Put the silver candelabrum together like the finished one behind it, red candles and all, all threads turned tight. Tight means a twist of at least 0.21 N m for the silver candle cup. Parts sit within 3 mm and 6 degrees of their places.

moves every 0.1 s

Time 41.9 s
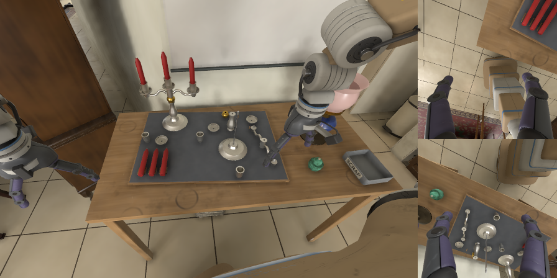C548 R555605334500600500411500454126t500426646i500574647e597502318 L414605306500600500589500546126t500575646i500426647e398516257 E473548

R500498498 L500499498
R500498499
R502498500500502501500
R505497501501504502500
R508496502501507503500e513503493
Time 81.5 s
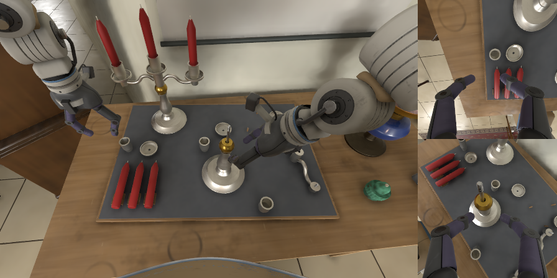C554 R522594312459586529561502579047t500468646i500532647e602524300 L433598329500600500600500502046t500532646i500469646e398509291 E499554

R551514510484534495500e519497490
R553516514483542494500e510489492
R553516517485546493500e501481494
R551516518488546492500e496481497
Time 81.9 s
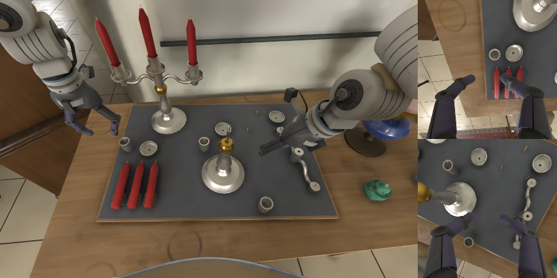C554 R544601318482595525594510532047t500468646i500532647e607519296 L433598329500600500600500502046t500532646i500469646e398509291 E499554

R549516518492543492500e495489500
R541513516496534493500e497499502
R531510511498522495500e500502501
R521507507499513497500e499499500
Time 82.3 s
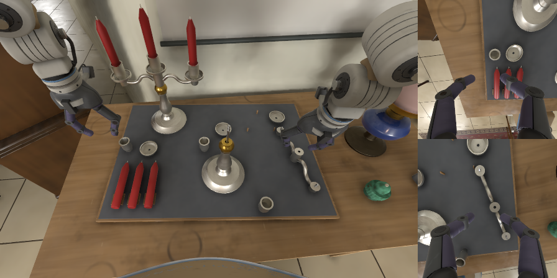C554 R563607325502598520598502481047t500468646i500532647e607517296 L433598329500600500600500502046t500532646i500469646e398509291 E499554

R513503504500507498500e498496500
R507501502500503499500e498496500
Re498500501
hold
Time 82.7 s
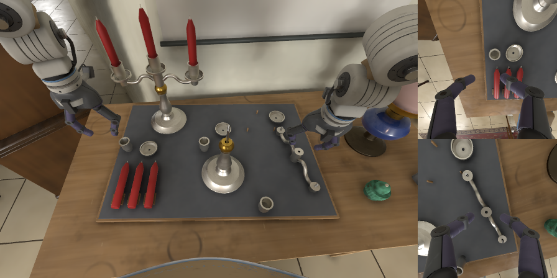C554 R567609327505598520597500474047t500468646i500532647e607516295 L433598329500600500600500502046t500532646i500469646e398509291 E499554

hold
hold
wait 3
R499507499t500501500i500497499
R499516500t500505499i500492498
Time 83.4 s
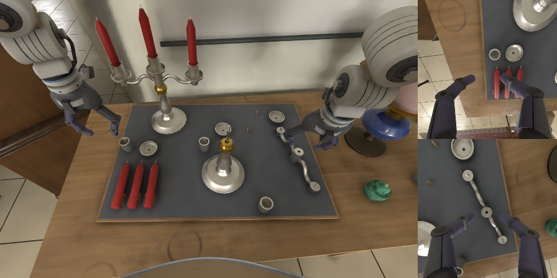C554 R566610327505598520597500474047t500468646i500531647e607517296 L433598329500600500600500502046t500532646i500469646e398509291 E499554

R499521500t500501500i500498500
R499520500t500504499i500494499
R500515499501500500500t500502501i500500501
R500510498t500503500i500496500
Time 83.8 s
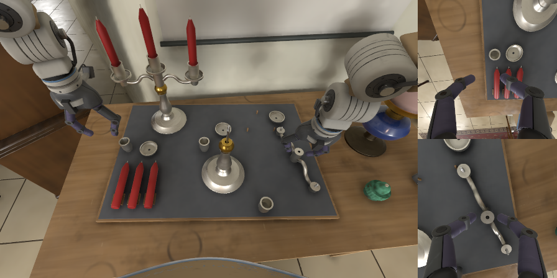C554 R566619327505598520597500474037t500472645i500526646e606523298 L433598329500600500600500502046t500532646i500469646e398509291 E499554

R500505498t500501501i500501501
hold
hold
hold
Rt500506500i500495500
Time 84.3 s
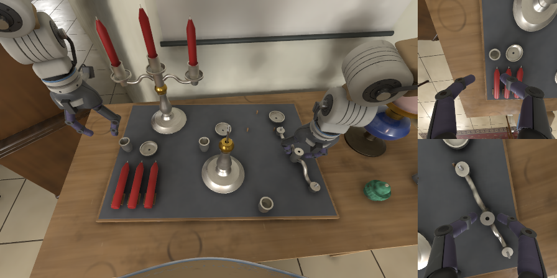C554 R566620327505598520597500474037t500473646i500526647e606524298 L433598329500600500600500502046t500532646i500469646e398509291 E499554

hold
Rt500506500i500495500
Rt500506500i500495500
Rt500506500i500495500
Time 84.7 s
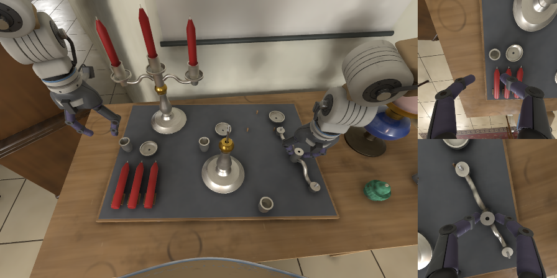C554 R566620327505598520597500474023t500481647i500520647e606524298 L433598329500600500600500502046t500532646i500469646e398509291 E499554

Rt500506500i500495500
Rt500502499i500498499
Rt500507497i500490496
Rt500512495i500482493
Rt500515494i500478491
R500492499
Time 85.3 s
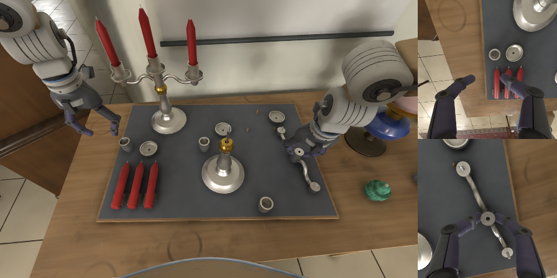C554 R566620327505598520597500474019t500483646i500518646e606524298 L433598329500600500600500502046t500532646i500469646e398509291 E499554

R500482499t500515494
R497467500500496500500
R494453501499490500500
R486446504498483499500
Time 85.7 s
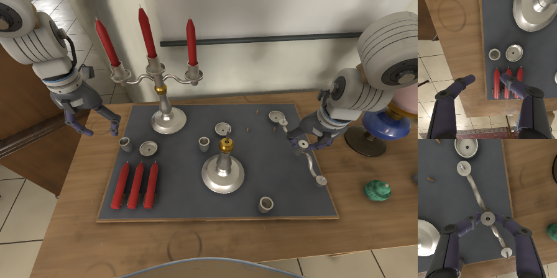C554 R565608328504598520598500481018t500483646i500518646e607516295 L433598328500600500600500502046t500532646i500469646e398509291 E499554

R476445508497476499500e485468495
R465450511497471500500e475470499
R456459514498468500500e468476503
R452465508499466500500
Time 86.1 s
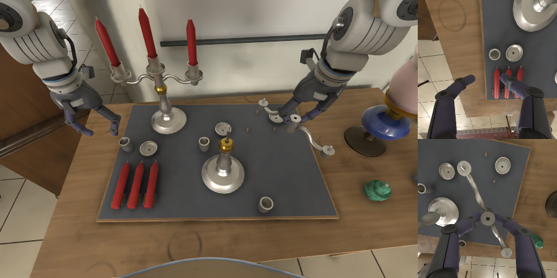C554 R551588332497599517598499522018t500483646i500518646e598503295 L433598329500600500600500502046t500532646i500469646e398509291 E499554

R450467497500466501500
R452468485500466502500
R455469475501467502500
R460470468502470502500
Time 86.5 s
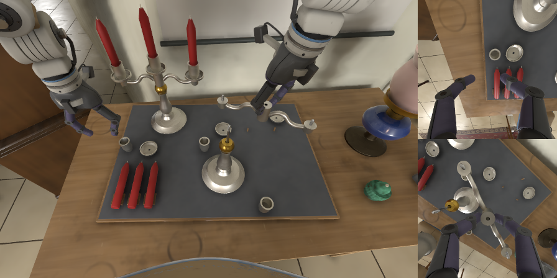C554 R530574327488598513575501567018t500483646i500518646e587496293 L433598328500600500600500502046t500532646i500469646e398509291 E499554

R465472465502475502500
R472477468501481502500
R481484476500488501500
R489489484500493501500
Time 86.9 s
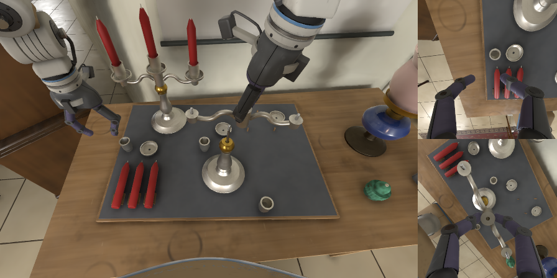C554 R517565315483598511552500585018t500483646i500518646e582490290 L433598329500600500600500502046t500532646i500469646e398509292 E499554

R494492489500496501500
R497494493
hold
R501498498500500500500
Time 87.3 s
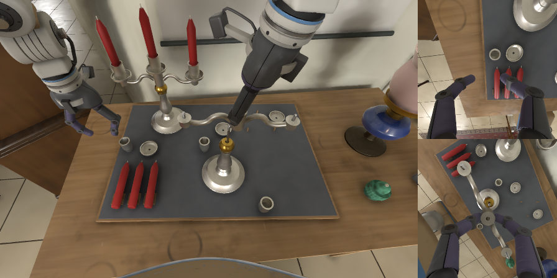C554 R515563312481598510549500587018t500483646i500518646e581489289 L433598329500600500600500502046t500532646i500469646e398509291 E499554

R501499499
hold
hold
hold
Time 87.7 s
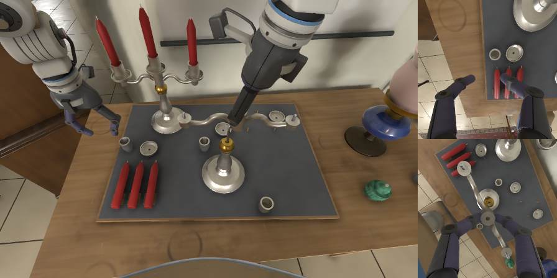C554 R515563312482598510549500587018t500483646i500518646e581489289 L433598329500600500600500502046t500532646i500469646e398509291 E499554

hold
R498499501500499500500
R496500504
R494501505500498500500
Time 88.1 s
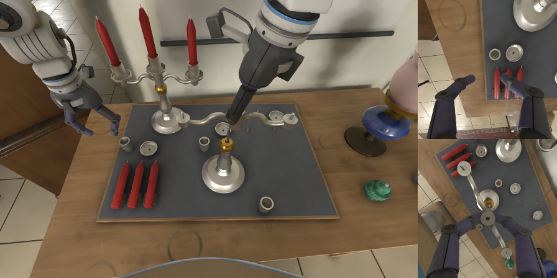C554 R514564313482598510548500588018t500483646i500518646e580489290 L433598329500600500600500502046t500532646i500469646e398509291 E499554

R494501504
R496501503501499500500
R498501501501499500500
R500501500
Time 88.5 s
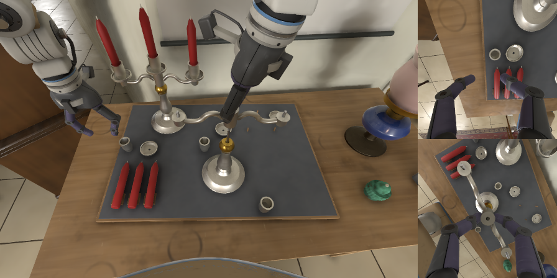C554 R512565315482598510546500589018t500483646i500518646e577490290 L433598329500600500600500502046t500532646i500469646e398509291 E499554

R501501499
R501502499
R501503499
R501504498
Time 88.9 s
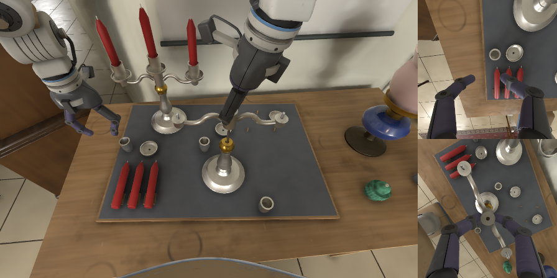C554 R512566315482598510546500589018t500483646i500518646e577491291 L433598329500600500600500502046t500532646i500469646e398509291 E499554

R501503498
R501501499
hold
hold
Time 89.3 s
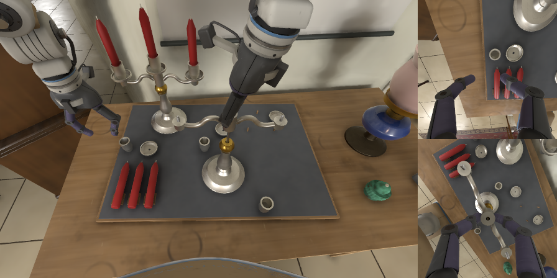C554 R512568315482598510546500589018t500483646i500518646e577491292 L433598329500600500600500502046t500532646i500469646e398509291 E499554

hold
R501509498
R501520498
R501524499
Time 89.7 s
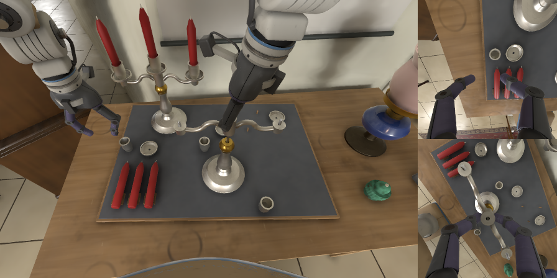C554 R512573315482598510546500589018t500483646i500518646e577494294 L433598329500600500600500502046t500532646i500469646e398509291 E499554

R501520499
R501514498
R501509498
R501504499
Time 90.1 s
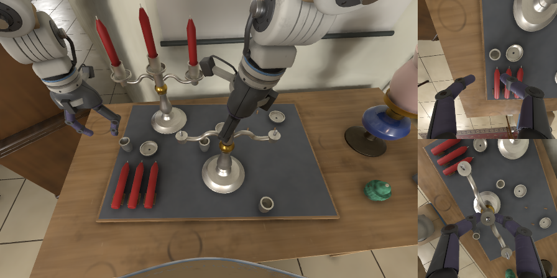C554 R512580315482598510546500589018t500483646i500518646e577498296 L433598329500600500600500502046t500532646i500469646e398509291 E499554

hold
hold
Rt500511496i500484494
Rt500504499i500494499
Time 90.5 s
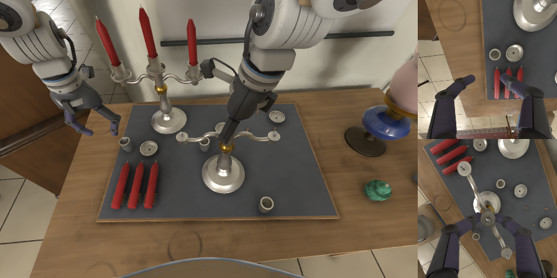C554 R512580315482598510546500589019t500483646i500518646e577498297 L433598329500600500600500502046t500532646i500469646e398509291 E499554

Rt500499500i500501500
Rt500497500i500503500
Rt500495499i500505499
Rt500482499i500517499
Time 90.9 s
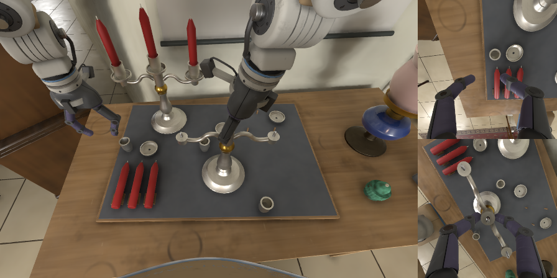C554 R512580315481598510546500589025t500480646i500521647e577498296 L433598329500600500600500502046t500532646i500469646e398509291 E499554

Rt500479500i500520500
Ri500516500
Ri500508500
hold
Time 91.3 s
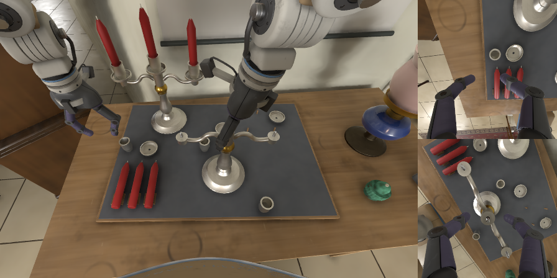C554 R512580315482598510546500589064t500459646i500540646e577498296 L433598329500600500600500502046t500532646i500469646e398509291 E499554

hold
hold
R499498499
R492493503
R485487509
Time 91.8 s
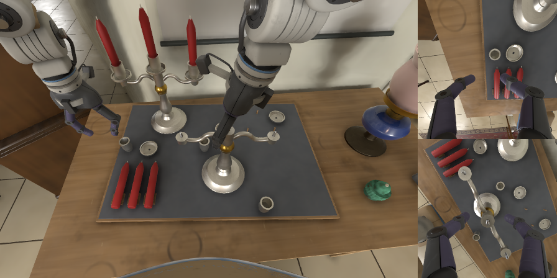C554 R509578316482598510546500589065t500459646i500540646e575497296 L433598329500600500600500502046t500532646i500469646e398509291 E499554

R483483517500503500500
R486484525501507501500
R496491531502509501500
R506502535503511502500
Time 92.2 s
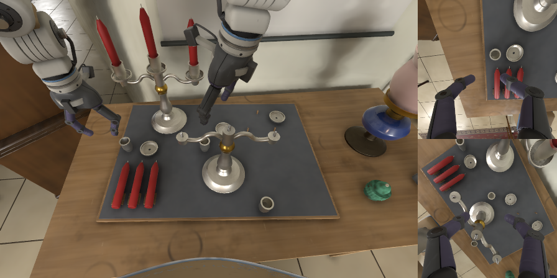C554 R505574328482598513555499583065t500459646i500540646e568496296 L433598329500600500600500502046t500532646i500469646e398509291 E499554

R512520535504515503500
R514536534505519503500
R514548532506521504500
R512552528506521505500
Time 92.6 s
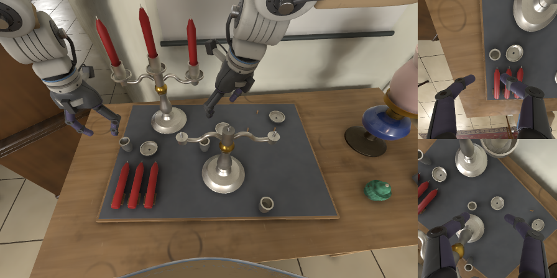C554 R510591343482595524576498565065t500459646i500540646e569506301 L433598329500600500600500502046t500532646i500469646e398509291 E499554

R511552524505519505500
R510550521504517504500e498534511
R508539515504512503500
R505527510503507502500
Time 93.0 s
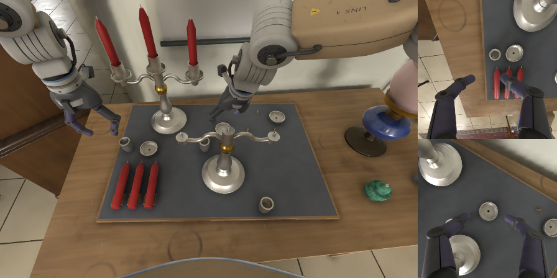C554 R513610352484593532588499547065t500459646i500540646e569520306 L433598328500600500600500502046t500532646i500469646e398509291 E499554

R503516505502503502500
R502509503501502501500
R502504501
hold
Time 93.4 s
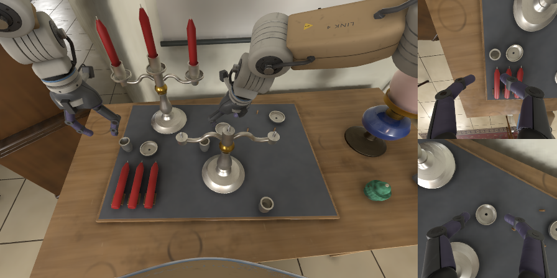C554 R514614354484593533589500545065t500459646i500540646e569524307 L433598328500600500600500502046t500532646i500469646e398509291 E499554

hold
hold
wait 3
R500507498
R499516498
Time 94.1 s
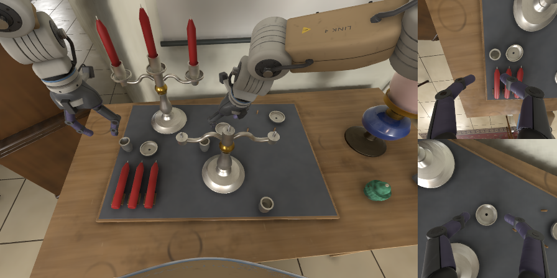C554 R514616354484593533589500545065t500459646i500540646e568525307 L433598328500600500600500502046t500532646i500469646e398509291 E499554

R500521499
R501520499
R501516498
R501510498
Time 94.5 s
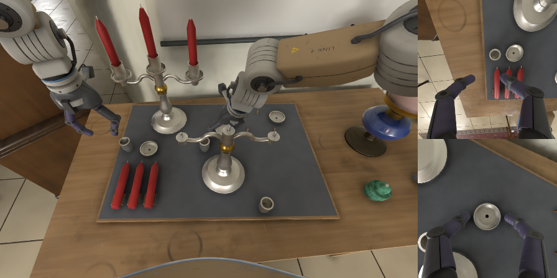C554 R513624354484593533589500545065t500459646i500540646e567531308 L433598328500600500600500502046t500532646i500469646e398509291 E499554

R500504499
hold
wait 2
Rt500505500i500495500
hold
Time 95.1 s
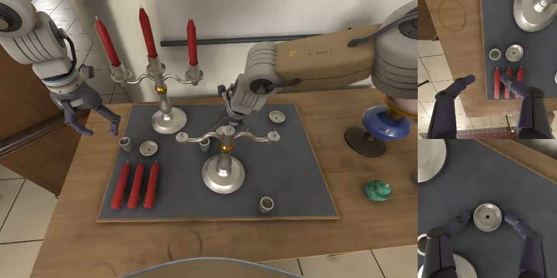C554 R513625354483593533589500545064t500460646i500540647e567532308 L433598328500600500600500502046t500532646i500469646e398509291 E499554

Rt500505500i500495500
Rt500505500i500495500
Rt500505500i500495500
Rt500505500i500495500
